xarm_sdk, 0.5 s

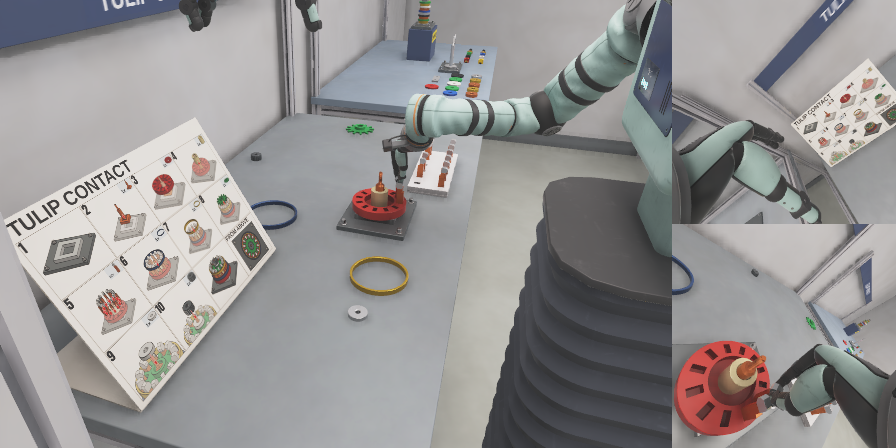R 424 -298 95, -2 -3 -100, 50 -87 2, 0, tips 13 31 104, 14 47 105, 5 37 53. L 466 277 500, 0 0 -100, -99 -14 0, 81, tips 13 10 103, 18 -89 104, 3 -89 105. Base. Camera 266 684 563, 25 -82 -51, -95 -30 1
right.set_servo_cartesian([424.4, -298.2, 95.4, 179.0, 1.7, 29.7])
right.set_gripper_position(0)
right.move_thumb(12.9, 30.5, 103.9)
right.move_index(13.5, 47.4, 104.7)
right.move_middle(5.4, 37.2, 53.1)
left.set_servo_cartesian([466.0, 277.3, 500.3, -179.9, 0.0, -82.1])
left.set_gripper_position(850)
left.move_thumb(12.7, 10.3, 103.3)
left.move_index(17.8, -89.0, 104.3)
left.move_middle(3.4, -89.5, 105.3)
base.move(0.0, 0.0, 0.0)

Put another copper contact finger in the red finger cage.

right.set_servo_cartesian([424.6, -298.4, 93.8, 179.0, 1.7, 29.7])
right.set_gripper_position(4)
right.move_thumb(12.9, 30.4, 103.9)
right.move_middle(5.4, 37.1, 53.6)
left.set_servo_cartesian([465.8, 277.5, 500.3, -179.9, 0.0, -82.1])
